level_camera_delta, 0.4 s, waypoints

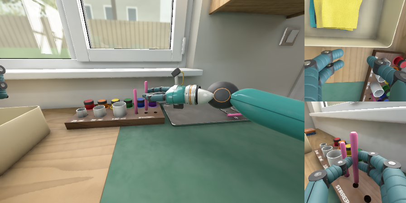R -15 123 374, -84 17 52, 53 0 85, 7, tips 0 -13 146, 12 12 147, -12 11 147. L -329 70 183, -3 98 17, -20 -18 96, 42, tips 0 30 145, 12 -29 147, -12 -29 147. Base. Head -12 22. Camera 233, 0 37 93, 100 0 0

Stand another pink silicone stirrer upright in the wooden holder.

R498506498500500499493t500508497i500495497m500494498 L500500500500500500499t500500500i500499500m500500500 B500500500 E500501
